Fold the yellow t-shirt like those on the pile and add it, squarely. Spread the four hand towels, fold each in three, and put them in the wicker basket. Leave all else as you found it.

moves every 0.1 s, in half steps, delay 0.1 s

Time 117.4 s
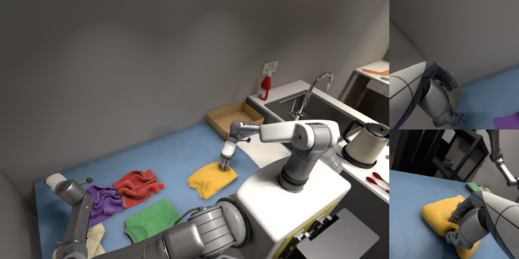C541 R562763470491598483454481413019t516533634i525568635m507569635r489569631e649692465 L362734405469593522575538446057t513485634i525413636m507413635r489412631e433684300

R504496501504504499500i500503500r500503500 L537482504494514491500t500498500r500502500
R504494501504504499500t499494500i500506500m500506500r500506500 L541480506493518491500t500493500i500504500m499503500
R504488501504504497500t500497500i500502500m500502500r500502500e505486505 L550476506493522491500t500500501i500501500m499500500r500502500
R504486501504506497500t499495500i500504500m500505500r500504500 L556474507491526491500t500494500i500504500m500503500
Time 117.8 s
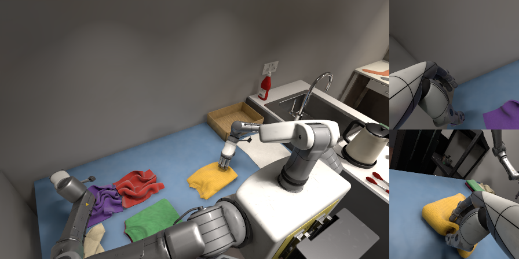C541 R563763470492599486452484414028t515529634i525573635m507573635r489574631e651691465 L370731406477595521571531437053t513483634i525414636m507414635r489414631e431676297

R504484499506506497500t500498500i500502500m500502500r500502500 L562474508491530491500t500501500i500501500r500502500
R506484499504506497500t499497500i500503500m500503500r500503500 L567474512488532490500
R506480501504508497500m500502500 L571476511488534490500t500501500i500501500r500502500e489438510
R505478503504508499500 L571476513489536492500m500501500e490440514
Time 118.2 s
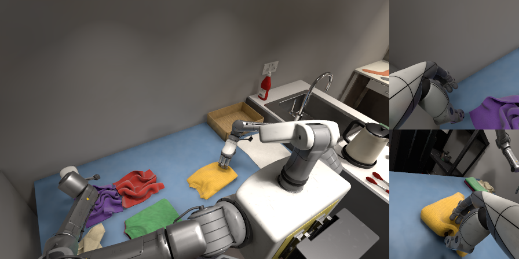C541 R564760470494599489448488416036t514525634i525577635m507577635r489578631e653688466 L383727408487598518558522421048t513481634i525417636m507416635r489416631e429665296

R504478499504508499500 L573478511489536494500t500498500i500502500r500502500
R506480499504508497500 L574484509489534494500t500493499i500504499m500502499r500501500
R506478501506508497500 L572488509489532494500t500499500i500501500m500501500r500501500
R504478499506508497500 L570494507489532496500m500501500
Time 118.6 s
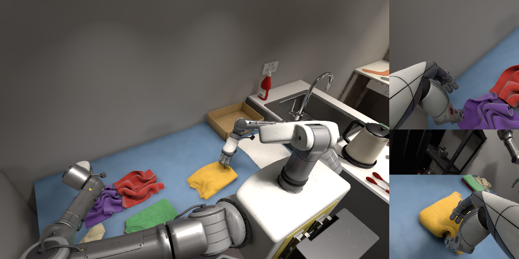C541 R564755471495600493442492419039t514523634i525578635m507579635r489579631e657684466 L400723411496599511534512407043t514478634i525420635m507418635r489417631e427653298

R504478499505510495500 L570496507489532498500t500502500r500501500
R504478499505510495500 L572496505489530498500m500501500
R506476497505510495500 L574496505489530498500i500501500m500501500r500501500
R506474499505512495500 L574498505489530498500
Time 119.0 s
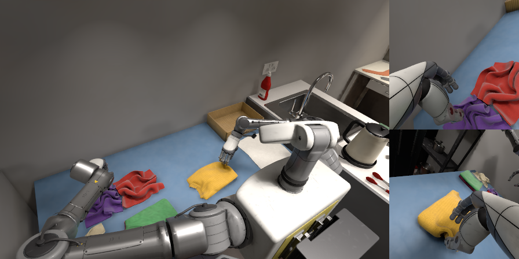C541 R565751471498600497437496423039t514523634i525578635m507579635r489579631e659681466 L413723412499600505515505401044t514479634i525419636m507419635r489418631e427650300

R504472497505512495500 L574498505490530500500t500498500i500502500r500501500
R504472497507512495500 L575496502490530500500t500494499i500504499m500501499
R506472497507512495500 L577498500490532500500t500500501i500501500m499500500r500501500
R507472495507512495500e509472503 L575498500490532502500t500501500m500501500
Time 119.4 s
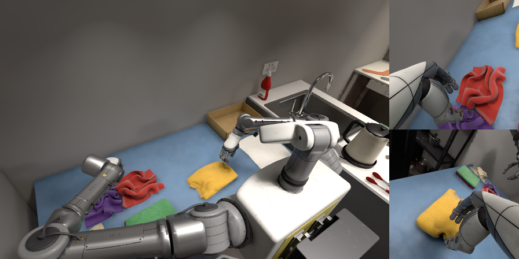C541 R566746472502600502430503428039t514523634i525578635m507579635r489579631e662677466 L428723413499600498493498400041t514477634i525421635m507420635r489419631e426649303

R508470497507514493500e507474503 L577498500490530502500t500502501r500501500
R506468497507514493500e505476503 L579498498490530502500
R505468495505514493500 L581498497492530501500
R505468495505514491500 L581498497492530501500
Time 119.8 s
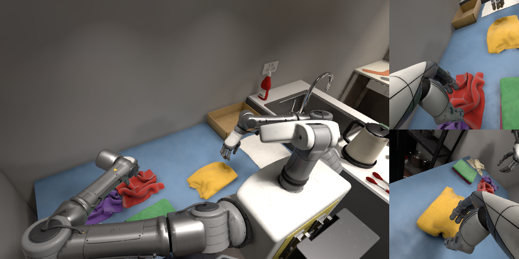C541 R567740471507600507424510436039t514523634i525578635m507579635r489579631e664672467 L444723413496600491471490405041t514478634i525421636m507420635r489420631e425650308

R505468495507516491500 L580498495492530503500
R505464495507516491500 L580498495492532503500e497506543
R507464495507516491500 L582500493492532503500e497506547
R505464495507516491500 L584498493494532503500
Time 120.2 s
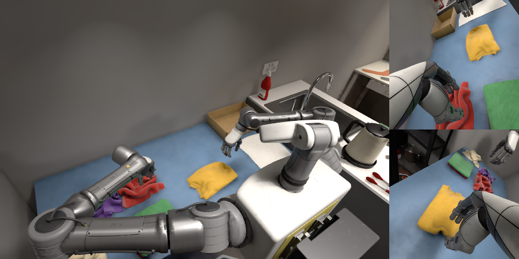C541 R568733471515598510418517446039t514523634i525578635m507579635r489579631e665667467 L460723412492599487451484414041t514478634i525421636m507420635r489420631e425652316

R505468495505516491500 L576500492494528503500
R503472495503512493500 L560496495496522503500
R503482495503508495500 L540498496498514500500
hold
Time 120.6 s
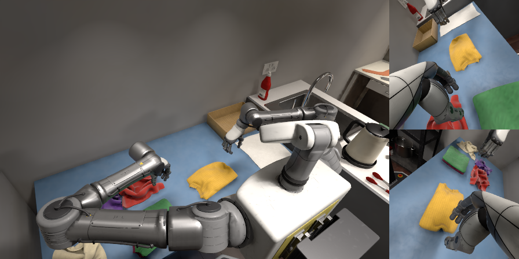C541 R569726470522597511414524456039t514523634i525578635m507579635r489579631e665663468 L476723411486598485435480427041t514478634i525421636m507420635r489420631e424654324

hold
hold
hold
hold
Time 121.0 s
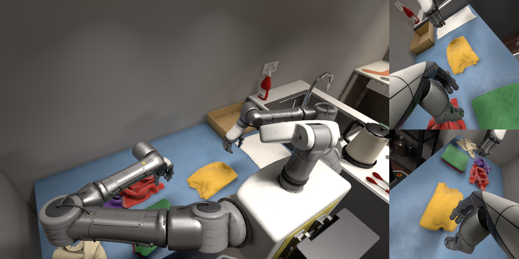C541 R570725470523597512413526457039t514523634i525578635m507579635r489579631e665662468 L478723411486598485433480429041t514478634i525421636m507420635r489420631e425654326

hold
R499500496 L499500496
hold
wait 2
R483502497498498500500 L520506501t500499500i500501500m500501501r500501500
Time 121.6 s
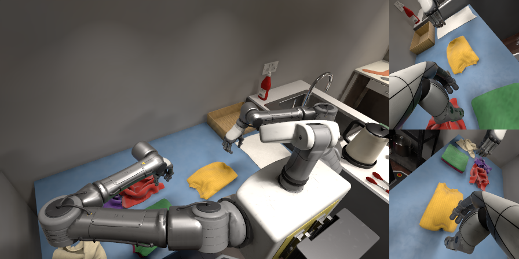C541 R569725470523597512413526457039t514523634i525578635m507579635r489579631e665663468 L477723411486598485433480429041t514478634i525421636m507420635r489420631e425654325

R465506493498496502500m500499500 L541514506502502500500
R446512490497492505500 L563526512502504498500m500501500
R431518489495490507500t500501500m499500500r500499500 L577534514504504497500t500499500i500501500m500501500r500501500
R427524485495490509500i500499500m500499500 L583538515506504497500
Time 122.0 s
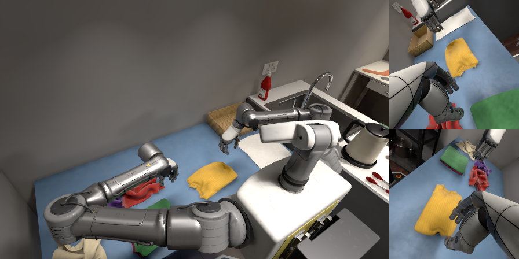C541 R563727469521597511414524454038t514523634i525578635m507578635r489579631e659666470 L485726412486598486432481429039t514477634i525422636m507421636r489421631e425659330

R428528483497490509500m500499500 L581540514505506495500t500499500r500501500
R432532480495492509500t500503500i500498500 L579540514505506495500i500501500m500501500r500501500
R434536480496492511500t500501500i500499500m500499500r500499500 L575542513505504495500t500498500r500501500
R438538477496492511500t500503500i500499500 L573544513507504493500i500501500m500502500r500501500
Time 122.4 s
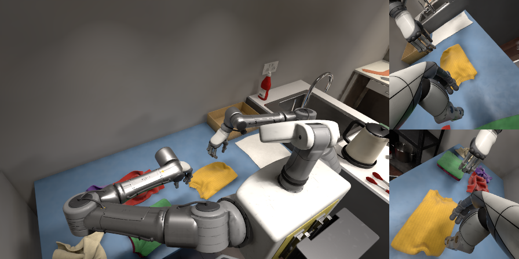C541 R547733466515598508417517447036t514525634i525577635m507577635r489578631e646675473 L502735416489599489429484431038t514476634i525423636m507422636r489422631e429673341

R439540475495492509500t500500501i500499500m500499500r500499500 L569546513507504493500r500501500
R441542471495492509500t500503500i500498500r500499500 L565548514507504493500i500501500r500501500
R444544468496492511500t500499500i500499500m500499500r500499500 L561548515507504493500t500499500r500501500
R448550468494494511500t500500499m500499500r500499500 L559550513507504493500i500501500m500501500r500501500
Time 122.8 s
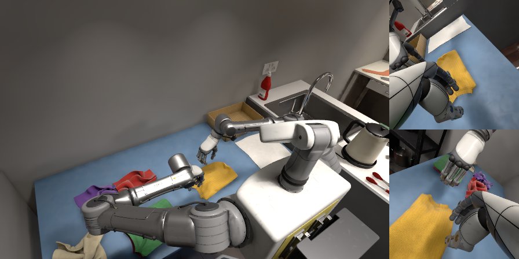C541 R532743460508600504420509441032t515527634i525575635m507576635r489577631e632687471 L518746420494600494426491433035t514475635i525424636m507424636r489423631e438691349

R452554467493494509500i500499500m500499500r500499500 L556552511507504493500t500498500i500502500m500502500r500502500
R454560467495494509500t500504500r500499500 L553554512509504493500
R457564468496496511500t501509499i500496500m500499500r500498500 L547556513509504493500
R463556473495498509500t500499500i500501500m500500501r500499500 L536546511509504493500
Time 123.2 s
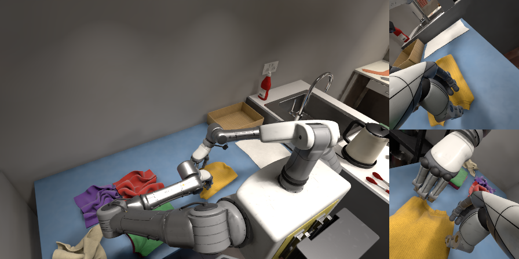C541 R522754454503600500422502438031t515527634i525574635m507575635r489576631e626694469 L529756423498600498424497435032t515473635i525426636m507426636r489425631e444701351

R475542480497498507500t500498500i501500500m500499500 L525534506507502495500
R488520488i500501500 L512518502
R497504494 L504506499502500498500
R502498500500500502500
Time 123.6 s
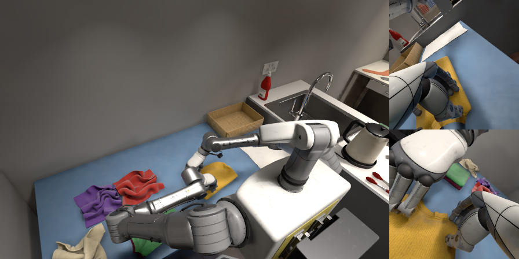C541 R516763449498600498423497436029t515528634i525574635m507574635r489574631e621701465 L535763425502600502423503436031t515473635i525426636m507426636r489426631e449708350

hold
hold
R500502498 L502502500
R500506498 L502506500
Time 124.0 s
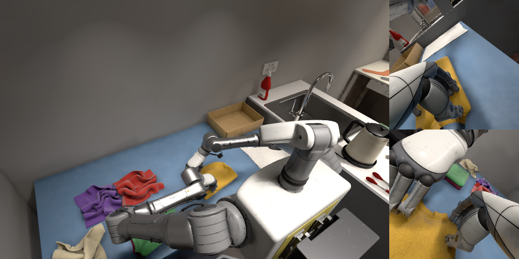C541 R516763450498600497423496436029t515528634i525574635m507574635r489574631e621701465 L535764425502600502423503436031t515473635i525426636m507426636r489426631e449708350

R500512498 L502510500
R500514498 L502512500
R500512498 L502512500
R502508498 L502508500
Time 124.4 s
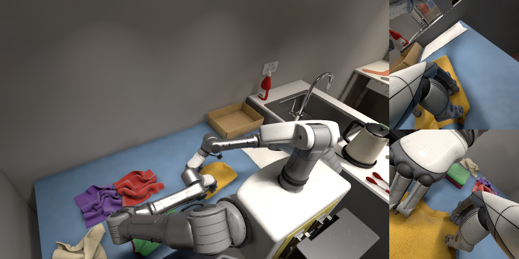C541 R516766450498600497423496436029t515528634i525574635m507574635r489574631e621702464 L535766425502600502423503436031t515473635i525426636m507426636r489426631e450709350

R502504498
hold
Rt500499501
hold
L500500500
R500502498t500499500 L500502500
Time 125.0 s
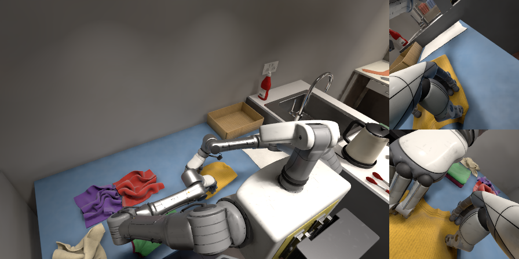C541 R516767450498600497423497436030t515528634i525574635m507574635r489574631e621703464 L535767426502600502423503436031t515473635i525426636m507426636r489426631e450710350

L502504498
R502504500 L502504498
Rt500499500 L502504498
R502504498 L500506500
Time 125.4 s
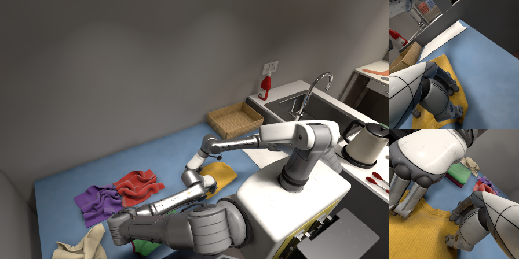C541 R516767450498600498423497436030t515528634i525574635m507574635r489574631e620703464 L535768426502600502423503436031t515473635i525426636m507426636r489426631e451710350

Rt500501500i500499500m500498500r500499500 L500506500t500498500i500502500m500502500r500502500
Rt500504500i500498500m500499500r500496500 L502504498t500494499i500503499m500502499r500505500
R500504500t501514497i499493499m500496499r500495500 Lt501487497i499507499m500504499r500506500
Rt502523493i499488497m500494498r500495500 L500502498t502482495i499510497m500505498r500506500
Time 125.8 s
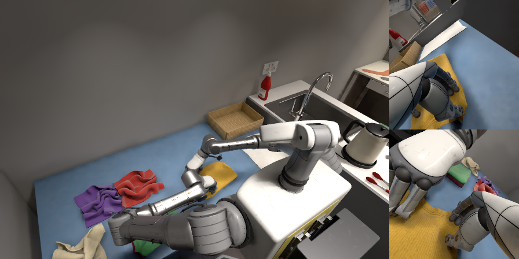C541 R516768450498600498423497436028t515529634i525573635m507573635r489573631e620703464 L535769426502600502423503436028t515471634i525427635m507427635r489427631e451711349

Rt502520494m500494498r500496500 L500502498t501488496i499507498m500504499
R501502496t500508498i500495499r500497500 L500502498t499496499i500503499r500503500
R502502498t498497502i500500501m500499501r500497500 Lt498504501i500498501
R502502498t498494503i500502501r500497500 L502502498t498506502i501497501m500500501
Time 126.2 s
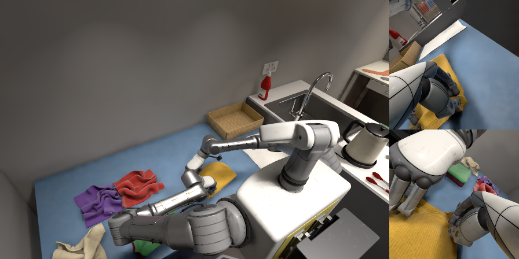C541 R516768450498600497423497436002t518547629i524563633m507567633r489568631e620703463 L535769426502600502423503436008t518457631i524435633m507431634r489433631e451711349

R502504498t498493503r500497500 Lt498506502r500501500
Rr500497500 Li501497501
Rt498493503i501501501 L500504498t499504501r500501500
Rt498492503i501501501
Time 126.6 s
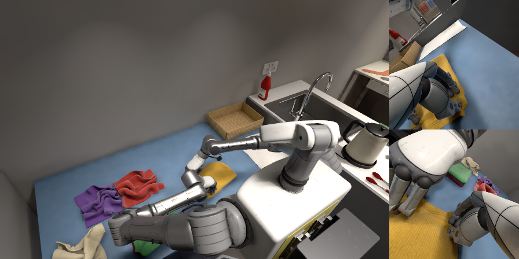C541 R516769449497600497423496436005t518545631i524565634m507567634r489563631e620703463 L535769426502600503423504436015t516463633i525433634m507431634r489435631e451711349

R502504500r500499500 Li500498501
R502506502r500499500 Lt499503501
R502506502r500499500 Lt499502501i500499501
Rt498492502i500501500m500500501r500501500 Lt500499500i500500501m500501500
Rt498489502i500502500m500502501r500505500
R502504502t498488502i500503500r500507500 Lr500501500
Rt498487502m500502500r500506500 Lt499501501
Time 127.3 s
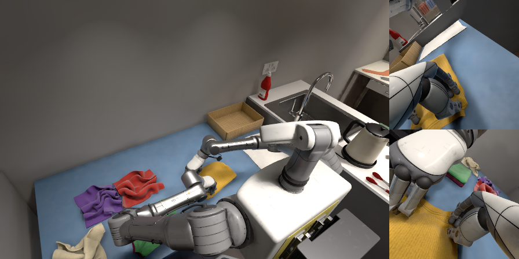C541 R516769449497600497423496436008t517543632i525567635m507568635r489565631e620703463 L535769426503600503423504436014t516463633i524434635m507432634r489435631e451711349

Rt498487503 Lm500500501
Rt498492503i500499501m500499500r500499500 Lt499500500m500501500r500501500
Rt499497502i500499500r500496500 Lt500495499i500502499m500503500
Rt500507498i499494498m500496499r500495500 Lt500494498i500503499r500502500
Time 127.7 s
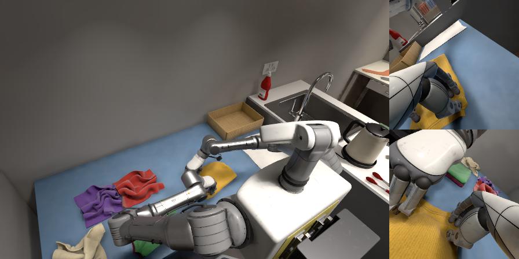C541 R515768449497600497423496436014t517538633i525568636m507568635r489569631e620703463 L535769426503600503423504436014t516463633i524434635m507432635r489436631e451711349

Rt501515495i499490496m500494498r500495500 Lt500496499
Rt501514495i499491497m500494498 Lt500495499i500503500m500502500
Rt501514495i499492498m500495498 Lt500489497i499506499m500504499
Rt500512496i499492498r500498500 Lt501484494i499509497m500506498
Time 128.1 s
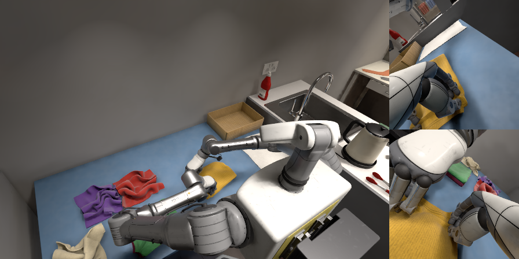C541 R516769450498600498423497436000t518547630i524562633m507562633r489563631e620703463 L535769426503600503423504436007t517458632i525437634m507434635r489438631e451711349

R502504498t500510496i499493498 Lt501487495r500501500
Rt500508497m500499500r500498500 L500506498t500494498i499505498m500503499r500502500
Rt499504499i499495499m500500501r500498500 Lt499499500i500503499m500501500
Rt499504499 Lt499497499
Rt500509497i499492498m500498500 Lt500490496i499508497m499504499
R502506498t500512495i499490497m500497499r500498500 Lt501487495i499509497
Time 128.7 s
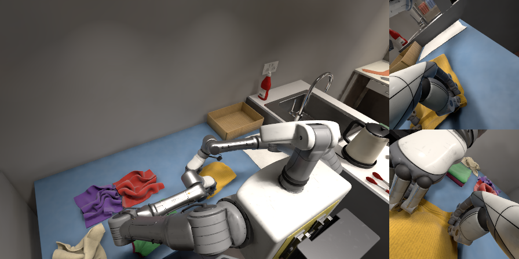C541 R516769450497600498423496436000t518547631i524562634m507560633r489560631e620703463 L535769426503600503423504436000t518453631i524438634m506438634r489440631e451711349

Rt501515494i499489496m500496499 Lt501486494i498510497m499505499
R502504498t501516494i499488496 Lt501485494r500501500
Rt501516493m499496499 Lt501485493i498511496m500505498
Rt501516493r500499500 Lt501484493i499512496m500505498r500502500
Rt501516493i498487495r500498500 Lt501484493
Rt501516493m500496499 Lt501484493
Rt501517493 Lt501483493m500505498
Rt501517493 Lt501483493
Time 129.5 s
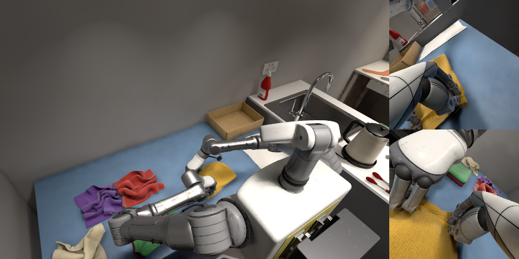C541 R516769450497600498423496436000t518548632i526562635m506558634r489557631e620703463 L535769426503600503423504436000t518453632i525439635m506440634r489442631e451711349

Rt501517493m500496498 Lt501483493r500501500
Rt501517492i497486495 Lt501483492i498512495m500506498
Rt501517492m500495498r500499500 Lt501483492
Rt501517492 Lt501483492i498513495
Rt501517492 Lt501483493
R500494500t501518492 L499496496500500500500t501483493
R500476502498502502500t501518492 L501478494500502498500t501483493
R501458504497504507500t501518492 L501456494503504495500t501483492r500501500
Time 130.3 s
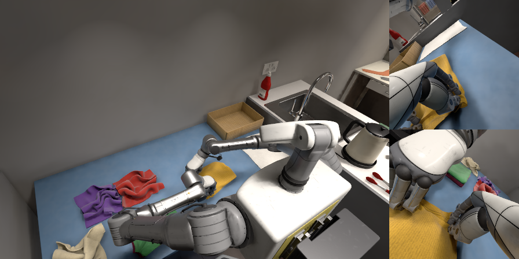C541 R516768450497600497423496436000t518548632i525562635m506558634r489556631e620703464 L535768426503600503423504436000t518452632i526439635m507440634r489443631e451711349

R501440506495504509500t501518492 L501438494505504493500t501483492i497514495m500506498
R501434508495504507500t501518492 L501432492505504493500t501483492
R499432508493504507500t501518492 L497430494505504493500t501483492
R499432506493504507500t501518492m500495498r500499500 L497432496505504491500t501482492m499506497r500501500
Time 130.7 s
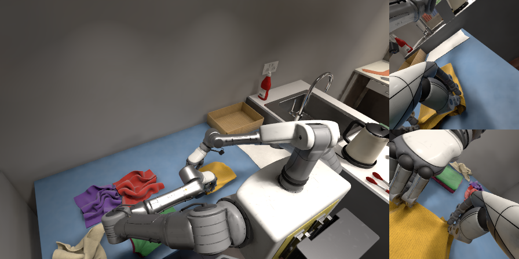C541 R515756451492600494421490439000t518548632i525562635m506558634r489556631e624700466 L535756425507600506421510439000t518452632i526439635m507441635r489444631e447706349

R497432507493502507500t501518492 L497432496505504491500t501482492
R499432504495502507500t501518492i497485495 L495432497505502493500t501482492i497514494
R501430504495502509500t501518491i497485494 L495432497505502493500t501482492m500506497
R500430502493502509500t502519491m500494497 L495432497505502491500t501482492
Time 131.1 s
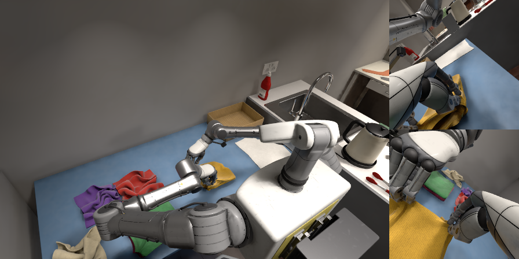C541 R515741453486599490421483441000t518548632i525562636m506558634r489555631e627695468 L534741425513599510421516441000t518453632i525439635m506441635r489445631e442698349

R500432502493502507500t502519492i498485494 L497432496505502491500t502481492
R498432502493502507500t502519491 L495432497505502493500t502482492
R499432504495502507500t502519491 L495434495505502493500t502482492
R499432504495502507500t502519491 L493432495507502491500t502481491
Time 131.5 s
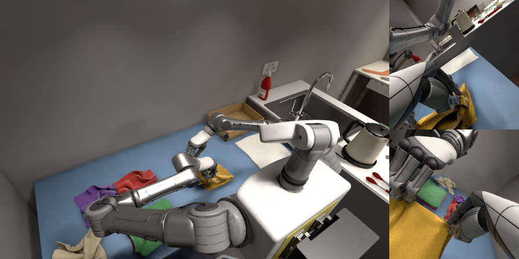C541 R514725454480597486421475444000t518548632i525562636m507558634r489555631e629689471 L533725425519597514421524443000t518452632i525439635m507441635r489445631e436688348

R498432502493502509500t502519492e504474510 L493432495507502491500t502481491
R498432498493502509500t502519492 L493432495505502491500t502482491
R498432498493502509500t502519492 L493432495505504491500t502482492
R494432499493504509500t502519491i497484494r500499500 L491432495507504491500t501482492
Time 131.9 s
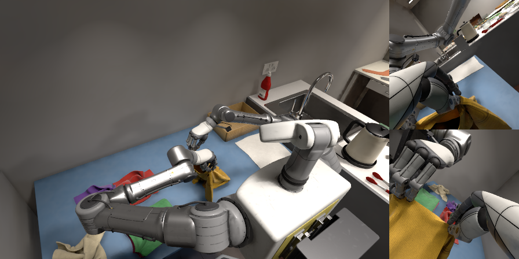C541 R513710454473595482422468446000t518548633i525562636m507558634r489555631e631684473 L531711424526595518422531446000t518452632i525439635m507441635r489445631e432679346

R491432497493504509500t502519491 L489432496507504491500t501482492
R493440495495502509500t502519491 L489440494505504491500t502482492
R495452497495502507500t502519491 L495452497503504493500t502482492e496502490
R495462497497502505500t502519491 L497462496503502493500t502482492e527600492
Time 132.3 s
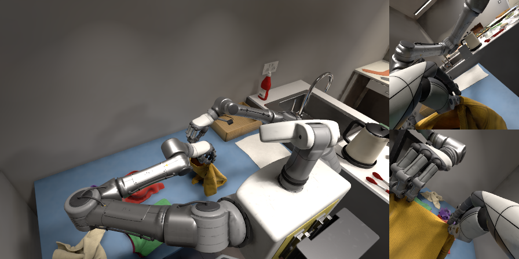C541 R511698454468592479423461449000t518548633i525562636m507558634r489554631e631681474 L529698424532592521423538449000t518452632i525439635m507441635r489445631e429672343

R493464497497502505500t502519491 L493466495t502482492e544636495
R491456495495502507500t502519491 L489458494503502493500t501482492e545610501
R491442495495502509500t502519491 L487444492505502493500t501482492e527556504
R489434494495502509500t502519491 L486436490505502493500t501482492e504508501
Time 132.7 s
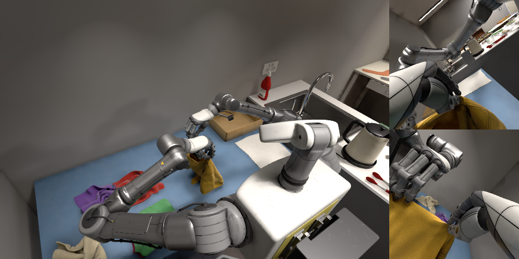C541 R510690453464590477424457451000t518548633i525562636m507558634r489554631e630679474 L528691423536590522424543451000t518452632i525439635m507441635r489445631e436691342

R487434492495502507500t502519491 L486434490505502493500t502482492
R485436492495502507500t502519491 L483436493505502493500t502482492
R485436492495502507500t502519491 L483436493505502493500t502482492
R484438490495500507500t502519491 L482438489503502493500t501482492
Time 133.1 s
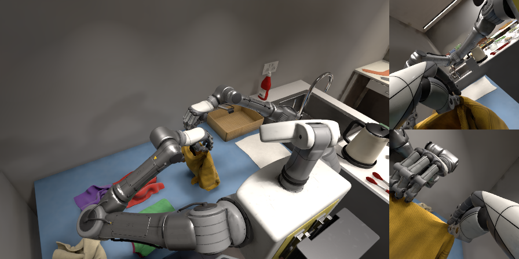C541 R506675452458587474426451454000t518548633i525562636m507558634r489554631e626674476 L524675421541587526426549454000t518452632i525439635m507441635r489445631e434687341

R482436489497500507500t502519491 L480438487503500493500t502482492
R477440485497500507500t502519491 L475440486503500493500t502482492
R475440484497500507500t502519491 L473440484503500493500t502482492
R471440482497500507500t502519491e462470506 L471442482t501482492
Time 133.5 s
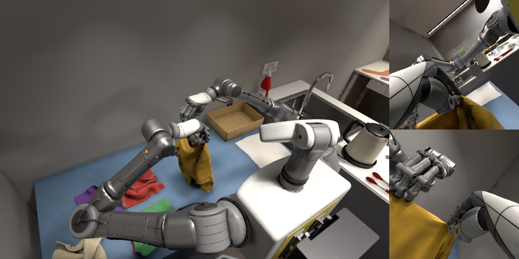C541 R501662449455585472428447455000t518548633i525562636m507558634r489554631e620669477 L518662419545585528428553455000t518452632i525439635m507441635r489445631e431680338

R469440481t502519491 L469442481501500496500t501482492
R467442481499500504500t502519491 L466442479503500495500t501482492
R466444479497500507500t502519491 L464444479503500495500t502482492
R469452481t502519491 L469454481t501482492
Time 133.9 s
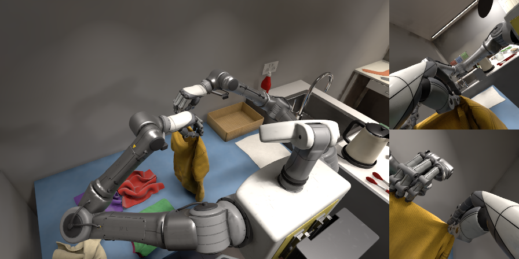C541 R494651446453583470430444456000t518548633i525562636m507558634r489554631e614663478 L512652415547583530430556456000t518452632i525439635m507441635r489445631e429676335

R477462483499502504500t502519491 L477464485499502496500t501482492
R488478490t502519491 L489478492t501482492
Rt502519491 L497490496500500500500t501482492
Rt502519491 Lt501482492
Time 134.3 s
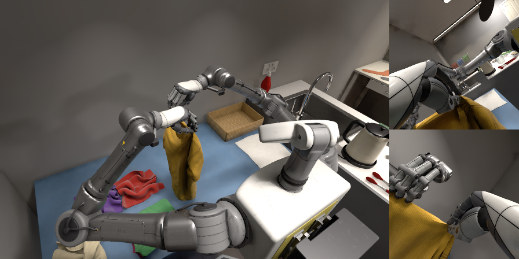C541 R489645443451582470430442457000t518548633i525562636m507558634r489554631e608660478 L507645413549582530430557457000t518452632i525439635m507441635r489445631e428673332

Rt502519491 Lt501482492
Rt502519491 Lt501482492
Rt502519491 Lt501482492
Rt502519491 Lt501482492
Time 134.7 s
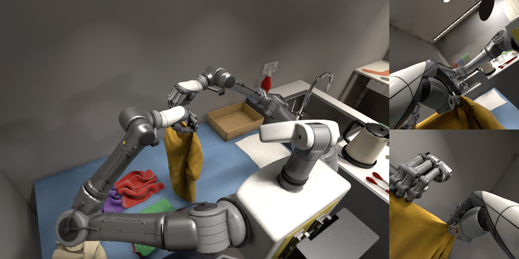C541 R490645443451582470430442457000t518548633i525562636m507558634r489554631e608660478 L507645413549582530430557457000t518452632i525439635m507441635r489445631e428673332

R504498499t502519491 L506498499t501482492
Rt502519491 Lt501482492
Rt502519491 Lt501482492
R504498499t502519491 Lt501482492
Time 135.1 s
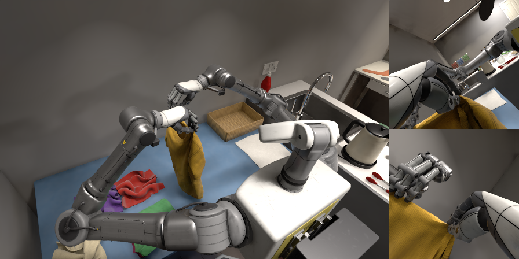C541 R490645443451582470430442457000t518548633i525562636m507558634r489554631e608660478 L508645413549582530430557457000t518452632i525439635m507441635r489445631e428673332

Rt502519491 Lt501482492
Rt502519491 Lt501482492
Rt502519491 Lt501482492
Rt502519491 Lt501482492
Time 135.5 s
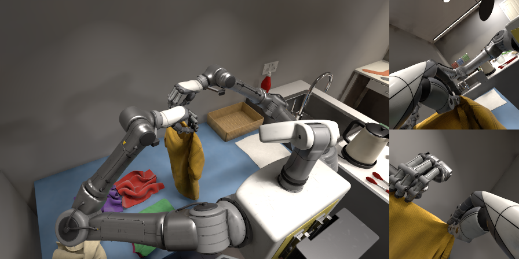C541 R490645443451582470430442457000t518548633i525562636m507558634r489554631e608660478 L507645413549582530430557457000t518452632i525439635m507441635r489445631e428673332

Rt502519491 Lt501482492
Rt502519491 Lt501482492
Rt502519491 Lt501482492
Rt502519491 Lt501482492
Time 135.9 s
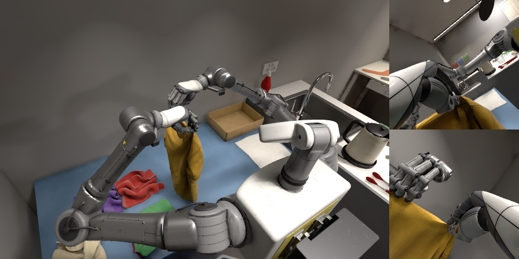C541 R490645443451582470430442457000t518548633i525562636m507558634r489554631e608660478 L507645413549582530430557457000t518452632i525439635m507441635r489445631e428673332

Rt502519491 Lt501482492
Rt502519491 Lt501482492
Rt502519491 Lt501482492
Rt502519491 Lt501482492
